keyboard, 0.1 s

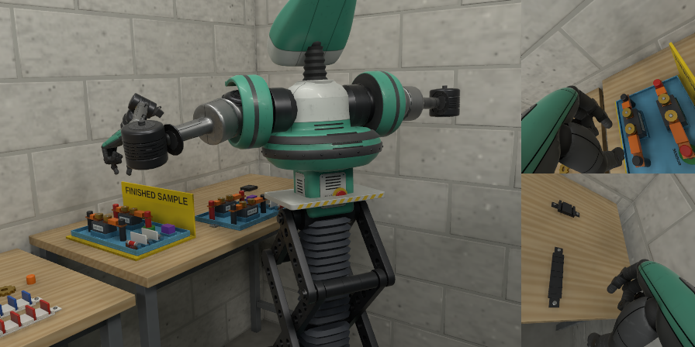R 252 319 1858, -1 100 0, -40 -1 91, 40, tips 15 9 124, 15 84 125, 6 43 74, -10 40 66, -22 40 59. L -426 277 1448, 0 100 0, 92 0 -40, 17, tips 15 -24 124, 15 -69 125, 7 -44 74, -10 -40 66, -22 -39 59. Base. Camera 502, -1 20 98, 100 3 0

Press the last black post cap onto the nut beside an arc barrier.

R> d7 r2 w3 e1
